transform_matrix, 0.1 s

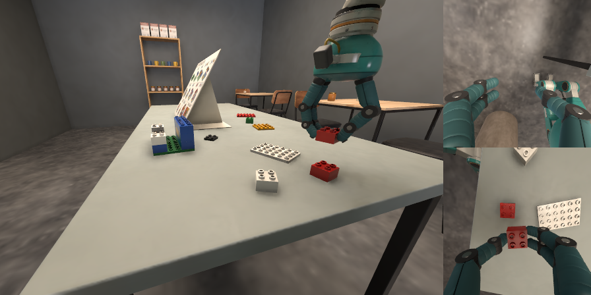R 360 -345 72, -1 0 -100, 98 22 -1, 26, tips 0 -22 145, 12 21 146, -12 22 146. L 330 392 196, 0 0 -100, 0 -100 0, 60, tips 0 39 145, 12 -38 147, -12 -38 147. Base. Camera 171 -39 151, 85 -39 -35, -42 -91 0
right matrix: -0.216 0.976 -0.006 0.360 0.976 0.216 -0.001 -0.345 0.000 -0.006 -1.000 0.072; gripper: 0.026; thumb: 0.000 -0.022 0.145; index: 0.012 0.021 0.146; middle: -0.012 0.022 0.146
left matrix: 1.000 0.001 0.001 0.330 0.001 -1.000 -0.001 0.392 0.001 0.001 -1.000 0.196; gripper: 0.060; thumb: 0.000 0.039 0.145; index: 0.012 -0.038 0.147; middle: -0.012 -0.038 0.147
base: 0.000 0.000 0.000

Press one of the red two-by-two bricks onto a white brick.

right matrix: -0.398 0.917 -0.005 0.404 0.917 0.398 -0.002 -0.305 0.000 -0.006 -1.000 0.079; gripper: 0.011; thumb: 0.000 -0.006 0.139; index: 0.012 0.008 0.142; middle: -0.012 0.009 0.142
left matrix: 1.000 0.001 0.000 0.330 0.001 -1.000 -0.001 0.391 0.000 0.001 -1.000 0.195; index: 0.012 -0.039 0.147; middle: -0.012 -0.039 0.147
